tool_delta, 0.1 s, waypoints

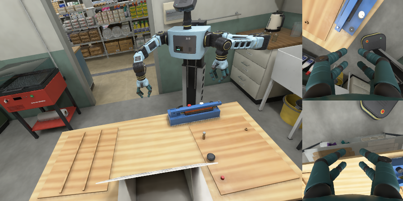R -132 626 921, 3 100 1, 100 -3 -3, 30, tips 19 -23 131, 19 24 131, -19 24 131, -19 -24 131. L 361 537 873, 0 100 0, -67 0 74, 24, tips 18 20 131, 19 -20 131, -19 -19 131, -19 20 131. Base. Camera 770, -9 60 80, 99 14 0

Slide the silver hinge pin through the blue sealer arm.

R500500500500500500501t500500500i500501499m500500500 L501500500500499500499t500501500i500500500m500500500r500499500 B497592374
